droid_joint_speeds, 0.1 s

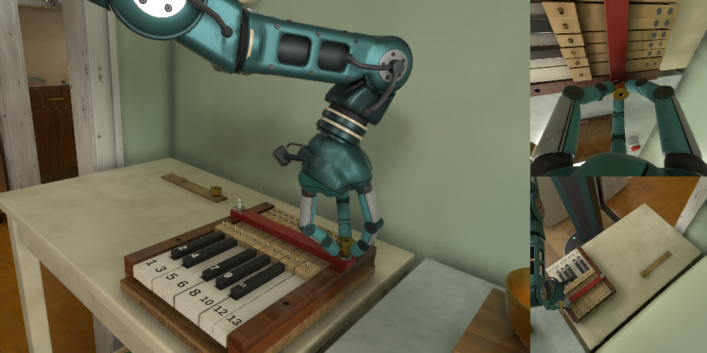R joints -22 60 25 0 -110 1, 597 209 92, 23 8 -97, 90 36 25, 20, tips 0 -16 151, 17 10 152, -16 9 153. Torso joints 746. Base. Camera 513 -300 358, -6 94 -33, 99 8 6

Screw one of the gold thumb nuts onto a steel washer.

[0.02, -0.02, 0.06, 0.82, 0.27, 2.06, 0.97, 0.000, 0.000, 0.000, -0.004, 0.000, -0.010, 0.000, 0.000, 0.000, 0.000, 0.000, 0.000, 0.00]
